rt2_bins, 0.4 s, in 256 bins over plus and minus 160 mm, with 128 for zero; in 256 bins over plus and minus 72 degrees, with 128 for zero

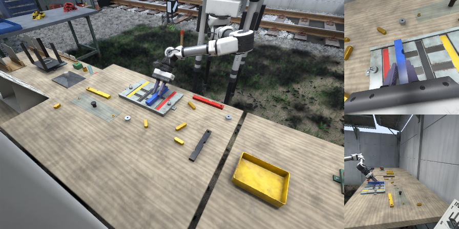R 778 -112 53, 69 -1 -72, -1 -100 0, 24. Base. Camera 1379 357 615, -61 -38 -70, -52 85 0

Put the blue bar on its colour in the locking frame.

0 128 128 121 128 128 128 255 128 128 128
